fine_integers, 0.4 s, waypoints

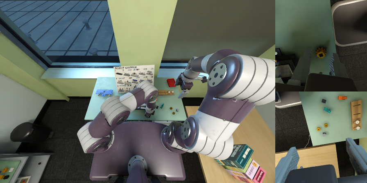R 350 -280 394, 0 0 -100, 100 -1 0, 94. L 290 -101 59, 0 0 -100, -93 37 0, 38. Base. Head 0 58. Camera 11 -2 915, 53 0 -85, 0 -100 0
35032,-27972,39353,22275,22153,51,9369,29040,-10053,5892,-17649,25956,-34,3772,0,0,0,13,10068

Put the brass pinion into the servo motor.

35059,-27844,39348,22276,22153,49,9400,29087,-9847,5703,-17703,25920,-25,3772,12,-16,5,6,10068
